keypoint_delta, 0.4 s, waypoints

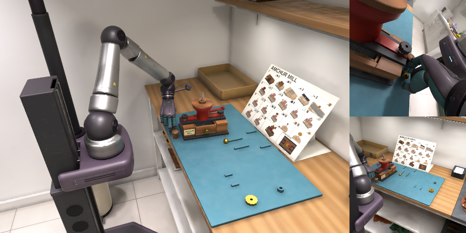R -49 715 1102, 0 100 -1, 0 -1 -100, 34, tips 15 22 124, 24 72 126, 6 71 126, -10 40 67, -22 39 60. Base. Camera 748, -3 51 86, 100 5 0

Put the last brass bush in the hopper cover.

R500503499501500490501500512t500505500i500494500m500494500r500500500l500500500 B500500500
